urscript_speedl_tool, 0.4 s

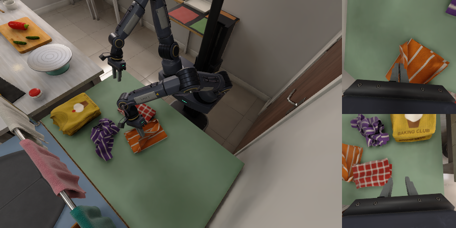R -282 776 713, -13 94 -33, -76 12 63, 34. L -102 847 370, 31 88 -37, -78 46 43, 2. Base. Camera 1747, 6 86 51, 100 -7 0

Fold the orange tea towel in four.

speedl(in_tool([-0.002, 0.018, -0.003, 0.00, -0.01, 0.00]), a=5) # right
rq_move(175) # right
speedl(in_tool([0.012, 0.110, -0.022, 0.09, 0.18, -0.09]), a=5) # left
rq_move(251) # left
set_base([0.000, 0.000, 0.000])
